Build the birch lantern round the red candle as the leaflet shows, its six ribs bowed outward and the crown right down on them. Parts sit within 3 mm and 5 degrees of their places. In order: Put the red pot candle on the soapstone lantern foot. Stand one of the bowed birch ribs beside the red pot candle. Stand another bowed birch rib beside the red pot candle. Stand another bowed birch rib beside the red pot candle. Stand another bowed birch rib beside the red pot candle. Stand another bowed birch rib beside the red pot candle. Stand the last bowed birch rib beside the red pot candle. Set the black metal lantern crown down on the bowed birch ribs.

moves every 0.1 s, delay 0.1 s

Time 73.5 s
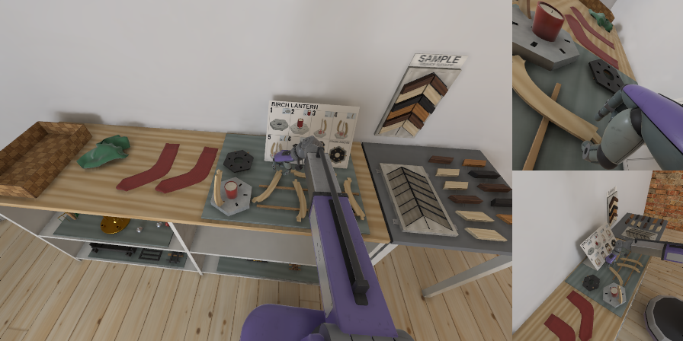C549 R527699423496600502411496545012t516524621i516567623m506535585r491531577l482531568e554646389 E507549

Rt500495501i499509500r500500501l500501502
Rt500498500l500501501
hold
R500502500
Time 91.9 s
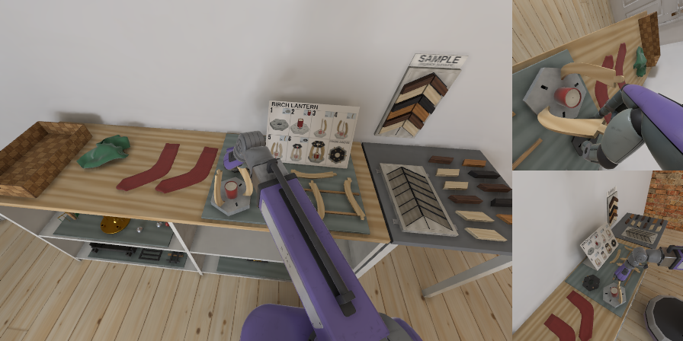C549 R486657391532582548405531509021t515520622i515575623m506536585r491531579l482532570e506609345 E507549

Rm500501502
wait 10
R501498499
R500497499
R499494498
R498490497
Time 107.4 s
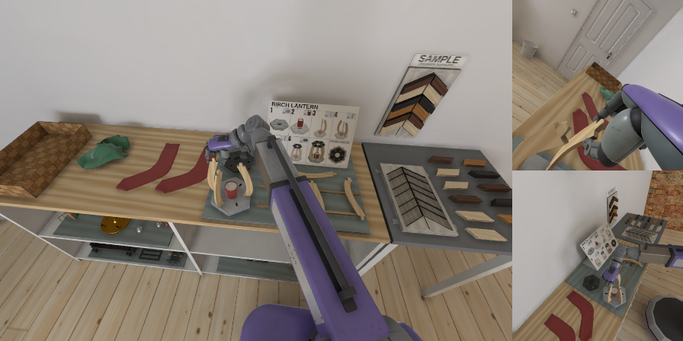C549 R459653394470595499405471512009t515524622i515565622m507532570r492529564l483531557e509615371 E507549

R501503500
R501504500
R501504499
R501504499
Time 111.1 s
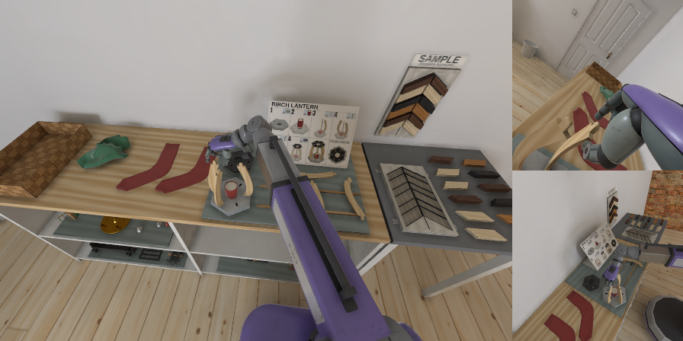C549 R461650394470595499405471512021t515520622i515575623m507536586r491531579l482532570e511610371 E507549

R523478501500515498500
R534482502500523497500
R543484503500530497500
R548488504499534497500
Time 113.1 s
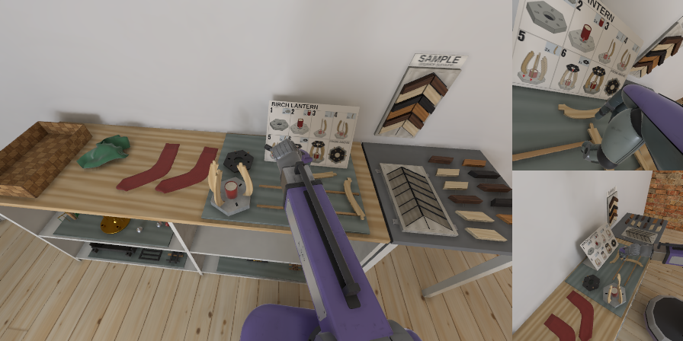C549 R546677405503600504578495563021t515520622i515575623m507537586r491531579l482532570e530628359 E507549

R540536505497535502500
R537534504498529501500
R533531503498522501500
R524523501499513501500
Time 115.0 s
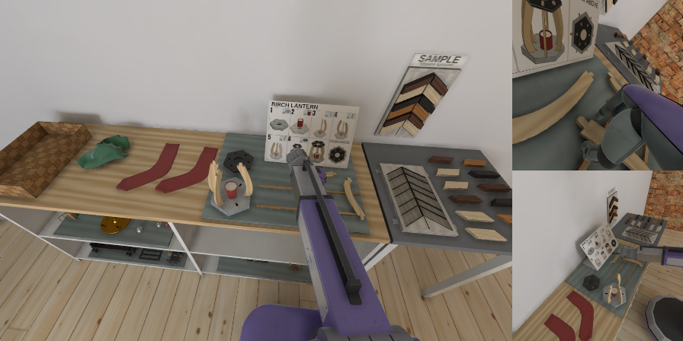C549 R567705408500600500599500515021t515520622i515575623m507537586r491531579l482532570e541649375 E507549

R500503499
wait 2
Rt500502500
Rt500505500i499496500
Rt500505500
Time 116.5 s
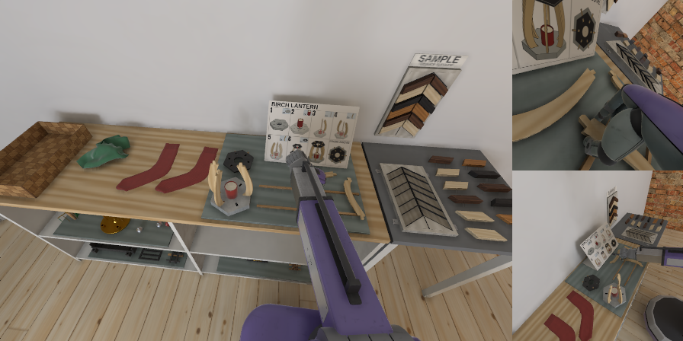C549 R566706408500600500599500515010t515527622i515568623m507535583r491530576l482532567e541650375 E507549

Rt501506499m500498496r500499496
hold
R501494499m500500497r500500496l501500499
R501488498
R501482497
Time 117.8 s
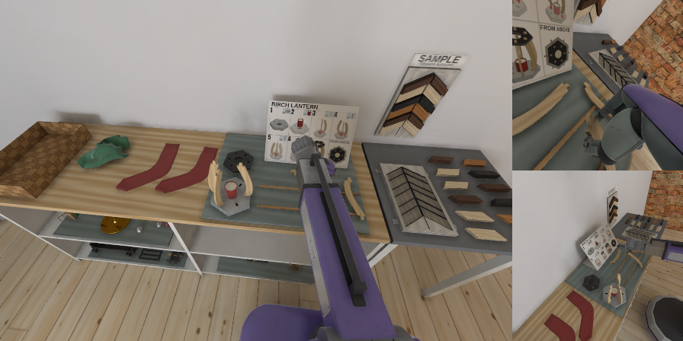C549 R568676396500600502599500514009t515527622i516568623m507534578r491530571l483531563e543623360 E507549

R507463461
R507464467501500500500
R505463477
R499465489501498500500
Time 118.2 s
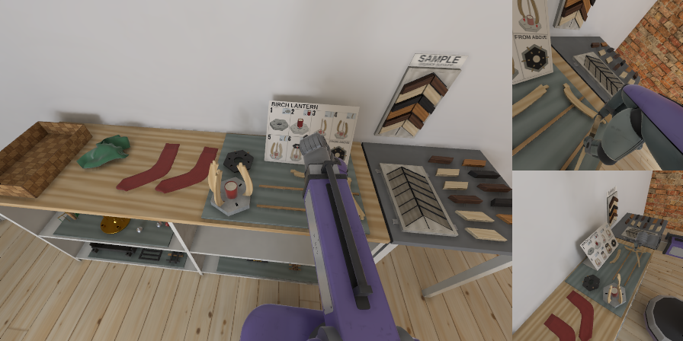C549 R571660381500600505599500514009t515527622i516568623m507534578r491530571l483531563e545610345 E507549

R491471500501494499500
R479480511501486498500
R468489519501479498500
R460496523502475498500
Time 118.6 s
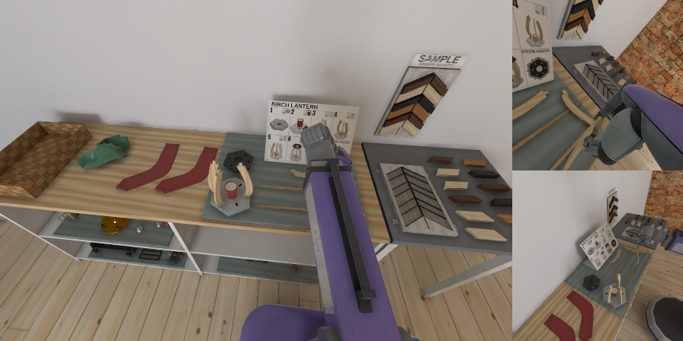C549 R564649383501600506596498529009t515527622i516568623m507534578r491530571l483531563e539604344 E507549

R455498524503472498500
R454498523504470498500
R455498523505470498500
R455499521505470499500
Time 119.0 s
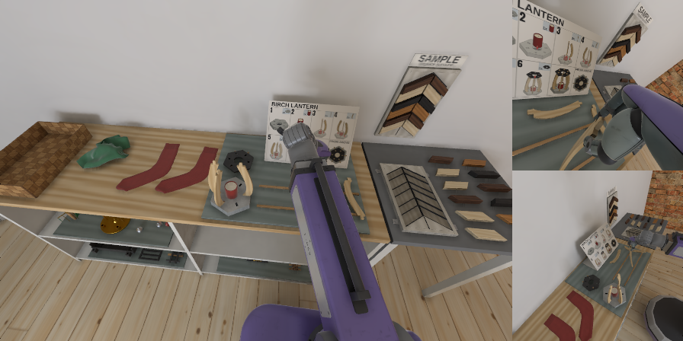C549 R545648393501599510576492564008t516528622i516568623m507534578r491530571l483531563e529604343 E507549

R455499520505470500500
R457498517505471500500
R458498515505471501500
R458498515505470501500
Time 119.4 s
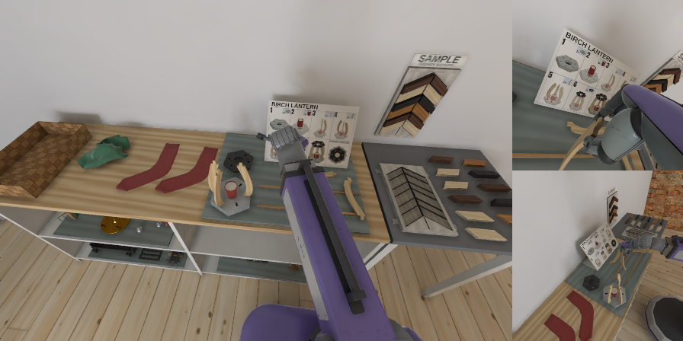C549 R526647402497599516542486590008t516528622i516567623m507534578r491530571l483531563e524606343 E507549

R459498515505470502500
R458498518505470503500
R458498521504470503500
R461499522504473503500
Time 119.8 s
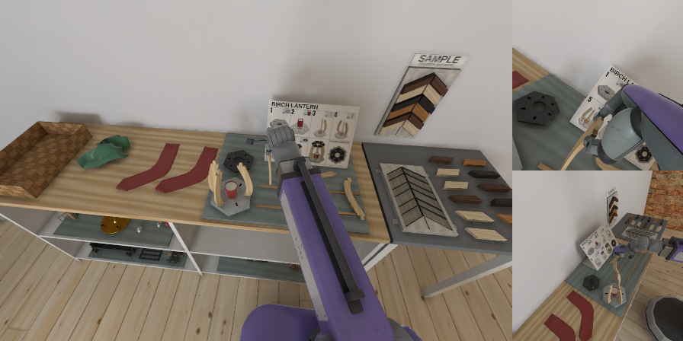C549 R507647409488597519500481598007t516528622i516567623m507534578r491530571l483531563e522607350 E507549

R464499520504475503500
R470498517503479503500
R478498513502484503500
R485499508501489503500
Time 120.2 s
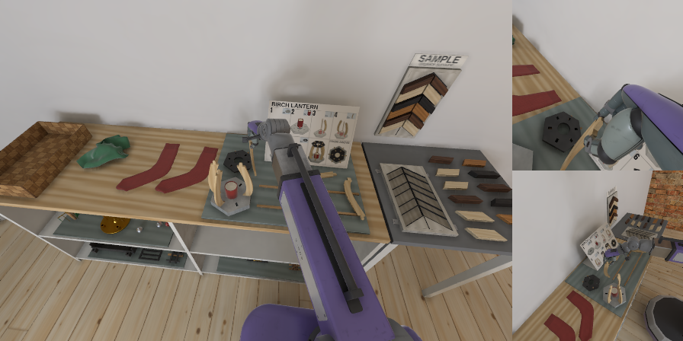C549 R492646417480596517468477592007t516528622i516567623m507534578r491530571l483531563e520608361 E507549

R492499504501493502500
R497499502
hold
R501499499500500501500
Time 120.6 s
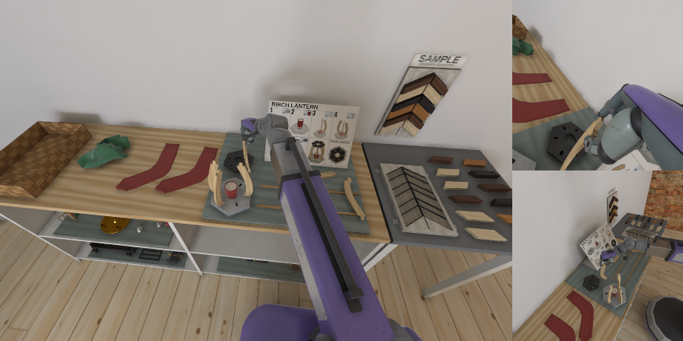C549 R489646419477596516461475589007t516528622i516567623m507534578r491530571l483531563e520608363 E507549

hold
hold
R498499497500500501500t502507498i500494499r500500497
R495500495500500502500t502509498i500492499m500499497r500499496l501500498
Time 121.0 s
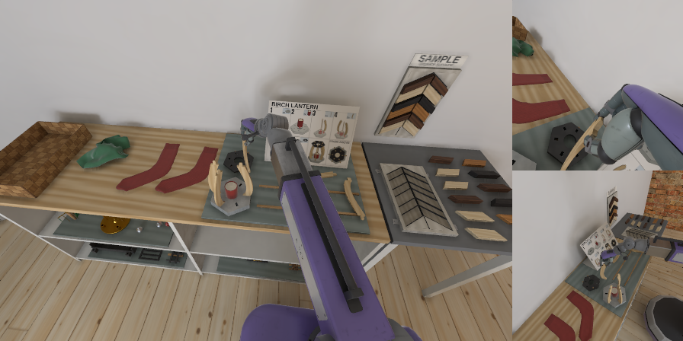C549 R488646419476596516461475589007t516528622i516567623m507534578r491530571l483531563e520608363 E507549

R489501490501499504500i500491499m500499496l501500497
R483501486501499505500t500508498m500499496r500499496l501500497
R478502482500500505500m500499496r500500496l500500497
R476503481500500504500m500500496r500500496
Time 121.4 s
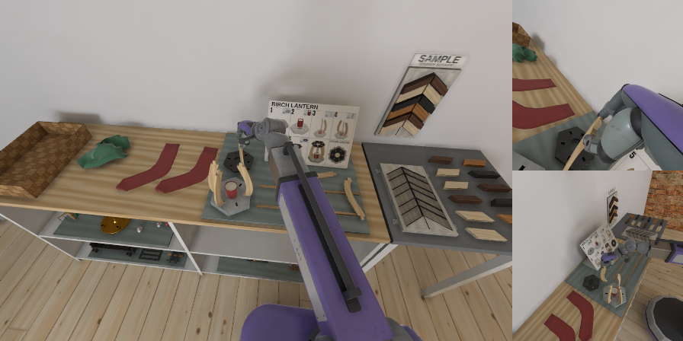C549 R482647415471594517462472588006t517529622i515566623m507533574r492529568l483531559e516611358 E507549

R476504481500499503500
R479504483m500500498r500500497l501500499
R483504486500500501500
R486503488
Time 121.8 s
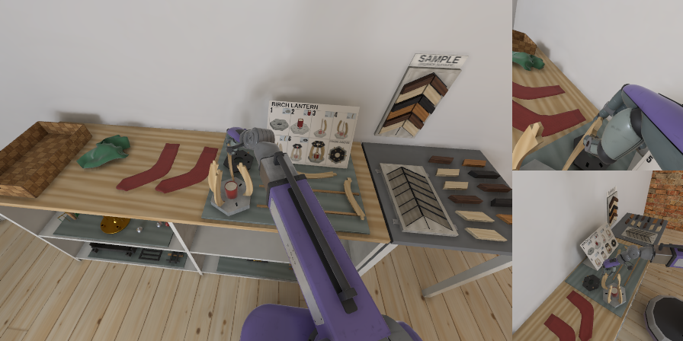C549 R472649407468593517462471588006t516528622i515565623m507533570r492529565l483531557e510613352 E507549

R491501492
R495500495
hold
hold
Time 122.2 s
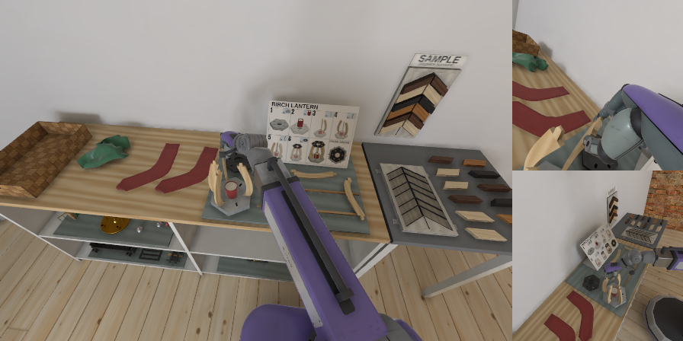C549 R468650405467593517462471588006t516528622i515565623m507533570r492529564l483531557e507614350 E507549

R501499499
hold
hold
R500500501
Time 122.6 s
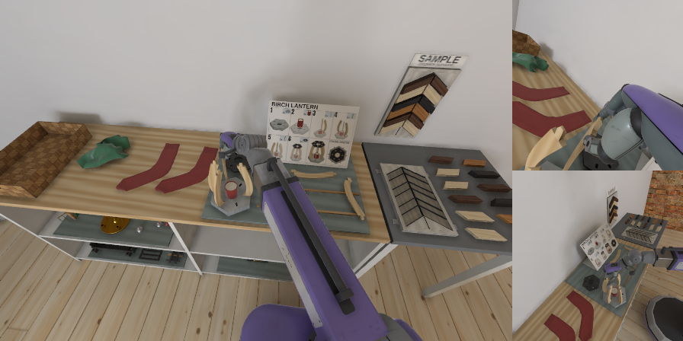C549 R468650404467593517462471588006t516528622i515565623m507533570r492529564l483531557e507614350 E507549

R499501503
R498502504
R499502503
R500502501
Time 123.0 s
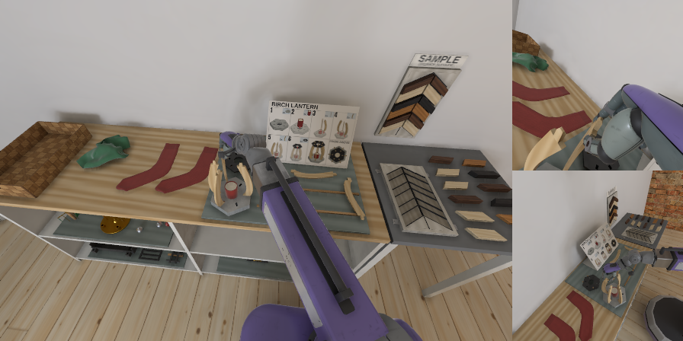C549 R467651406467593517462471588006t516528622i515565623m507533570r492529564l483531556e506615351 E507549

R501501500
R501501500
R501502501
R501502501t499509497i501493499
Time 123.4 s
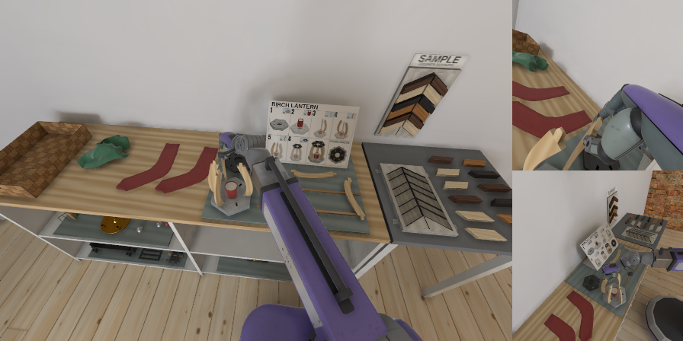C549 R467653406467593517462471588006t516528622i515565623m507533570r492529564l483531556e506616352 E507549

R501502500
R501502500
R501498500
R501497500
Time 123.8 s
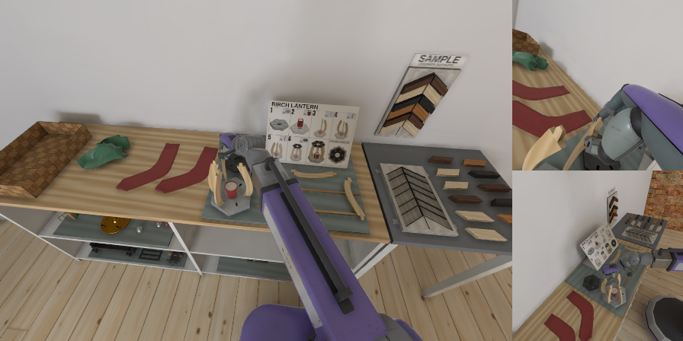C549 R467654407467593517462471588006t515528622i515566623m507533570r492529564l483531556e506616352 E507549

hold
hold
hold
hold
R501496500t502511497
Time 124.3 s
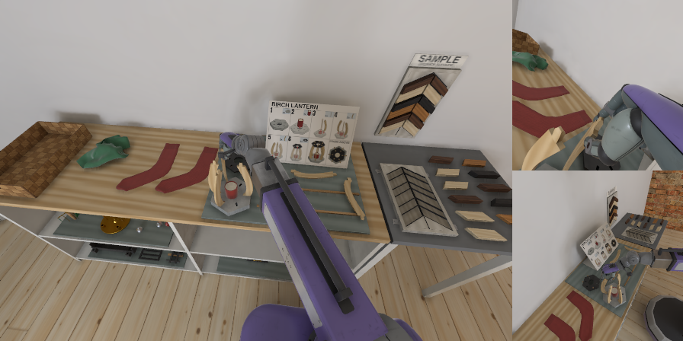C549 R467653407467593517462471588008t515527622i515566623m507533570r492529564l483531556e506616352 E507549

R501494499
R503493496502498501500
R504494493503496501500
R505496493502497501500
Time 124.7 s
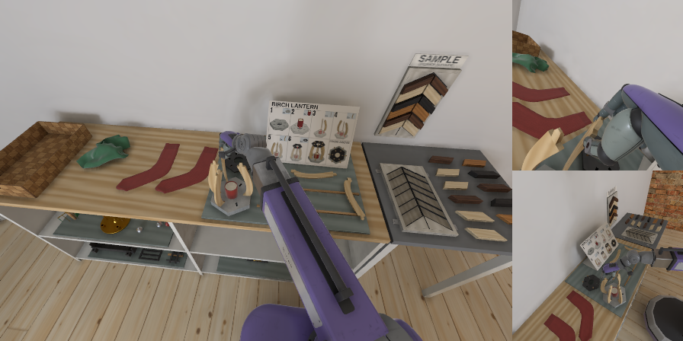C549 R468651406466592518460469586008t515526622i515566623m507533570r492529564l483531556e508615351 E507549

R503497495501498501500
hold
R501499499
hold
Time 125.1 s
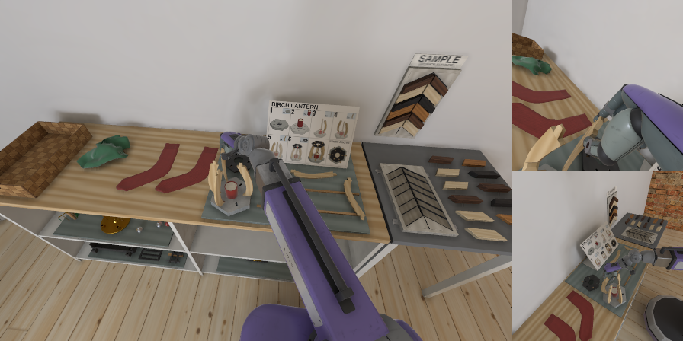C549 R468651405465592518459468585008t515526622i515566623m507533570r492529564l483531556e509615350 E507549

hold
hold
hold
hold
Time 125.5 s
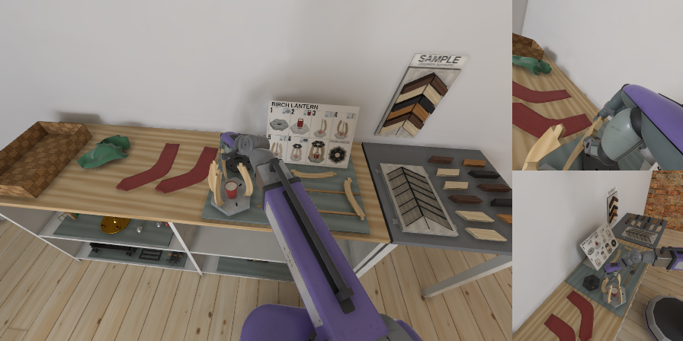C549 R468651405465592518459468585008t515526622i515566623m507533570r492529564l483531556e509615350 E507549

hold
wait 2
R501500498
R501501497
R501502498
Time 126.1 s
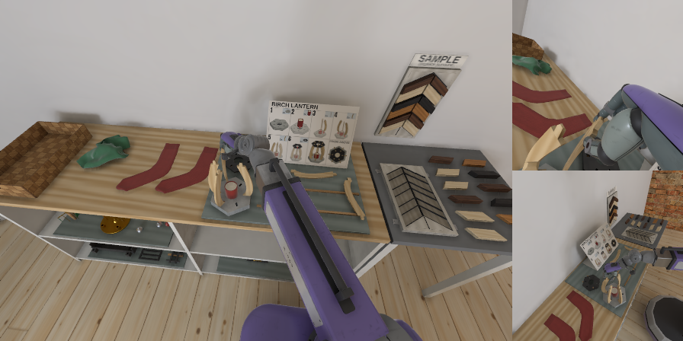C549 R468651405465592518459468585008t515526622i515566623m507533570r492529564l483531556e509616350 E507549

R500502500
R500502501
R501502500
R501502500
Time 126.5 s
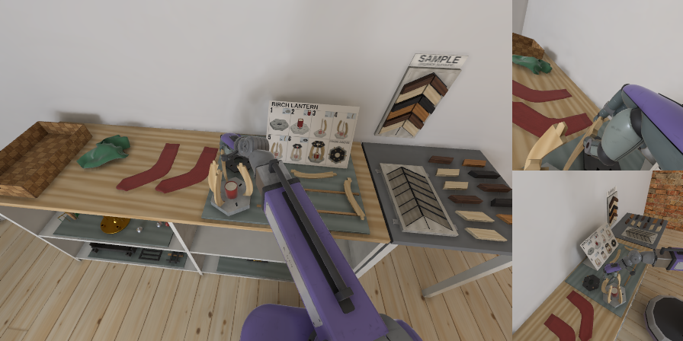C549 R468652405465592518459468585008t515526622i515566623m507533570r492529564l483531556e509617350 E507549

R501502500
R501502501
R501502501
R501502500
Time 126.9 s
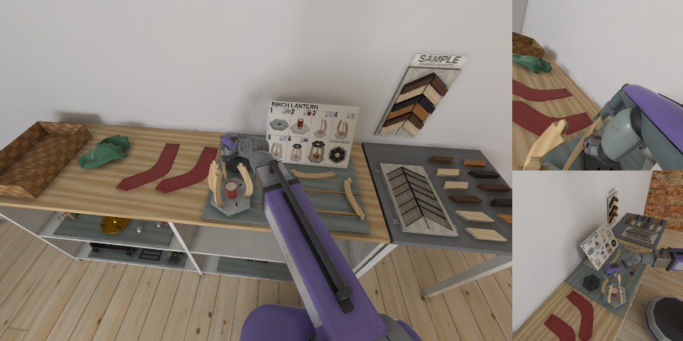C549 R468654405465592518459468585008t516526622i515566623m507533570r492529564l483531556e509618351 E507549

R501503499
R501504499499501500500
R501504499
R501504499
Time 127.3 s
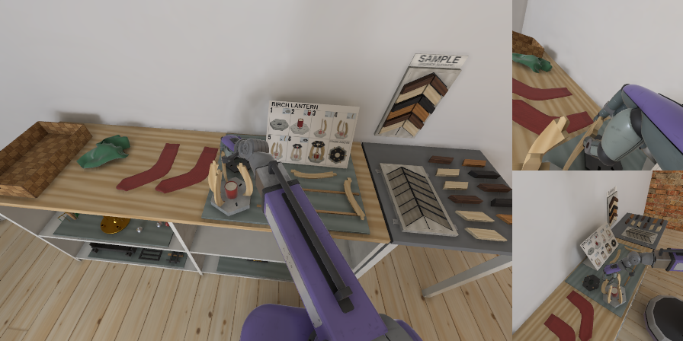C549 R468656405465592517460469586008t516526622i515566623m507533570r492529564l483531556e509619351 E507549

R501504499
R501505499
R501504499
R501498500
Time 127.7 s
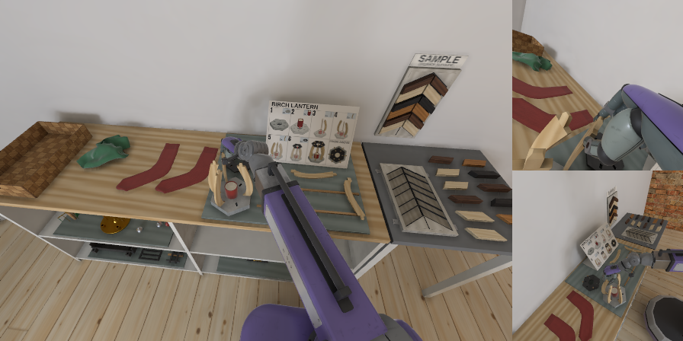C549 R468658405465592517460469586008t516527622i515567623m507533570r492529564l483531556e509621351 E507549

R501496500
hold
hold
hold
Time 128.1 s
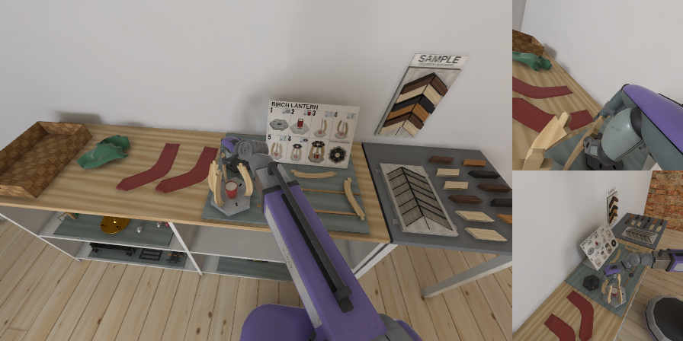C549 R468657405465592517460469586008t516527622i515567623m507533570r492529564l483531556e509620351 E507549

hold
Rt501508498i501494499
Rt500502500i500498500r500500499
Rt500499500i500501500r500499500
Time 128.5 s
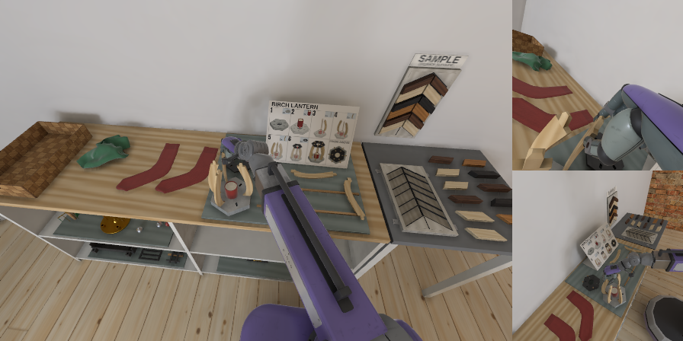C549 R468657405465592517460469586008t516526622i515567623m507533570r492529564l483531556e509620351 E507549

Rr499500500
Rt500500499i500501500r500501500
Rt500500499i500501500r500501500
Rt500497500i500504500
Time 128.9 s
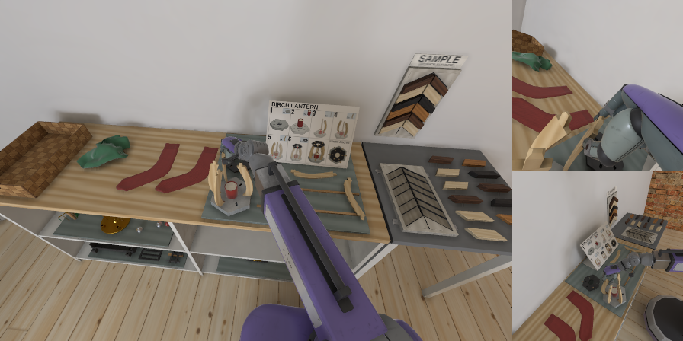C549 R468657405465592517460469586011t515524622i515568623m507533570r492529565l483531557e509620351 E507549

Rt500493500i500509500m500500503r500500503l500500502
Rt500494500i500507500m500501510r499501505l499500508
Rt500498500i500504500m500501507r499501505l499500506
Rm499503510l500501509
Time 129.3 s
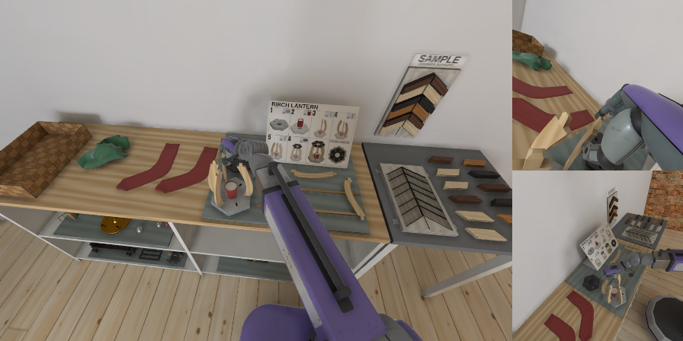C549 R468657405465592517460469586021t515519622i515576623m507533577r492530570l482531562e509620351 E507549

Ri500499500m499502507r500501503
Rm499502507r500501503l500502505
Rm500501504r500501503l500502504
Rr500501503l500501502
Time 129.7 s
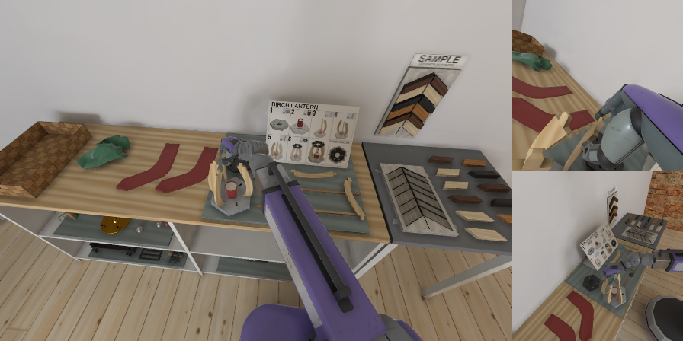C549 R468657405465592517460469586020t515520622i515575623m506536585r492531575l482532568e509620351 E507549

Rl500500503
Rm500501501r500500502l500500501
R502498499l501500501
R502496498l501500501
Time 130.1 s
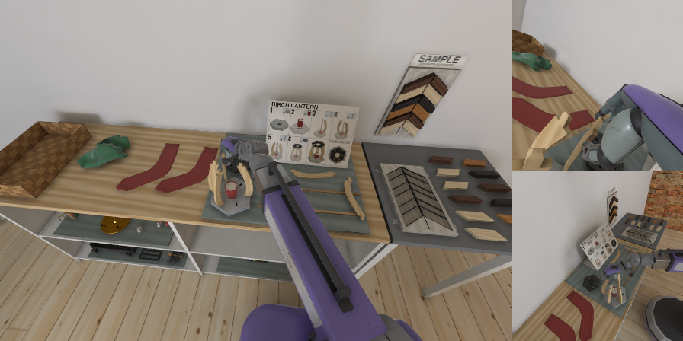C549 R468657405465592517460469586021t515520622i515575623m506536587r492531578l482532570e509620351 E507549

R503493497
R504488496
R504478496
R504472496
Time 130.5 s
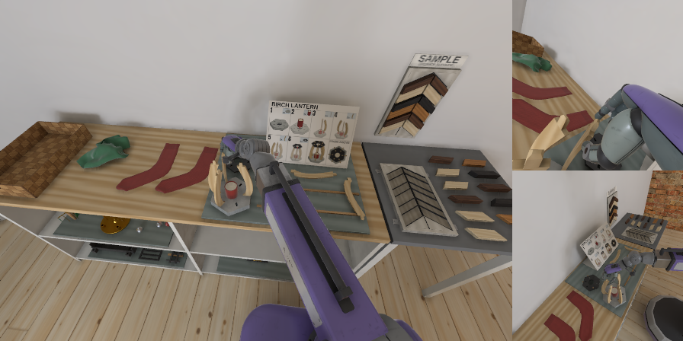C549 R469652404465592517460469586021t515520622i515575623m506537587r492531578l482532570e510616350 E507549

R503476497
R502482499
R501490500
hold
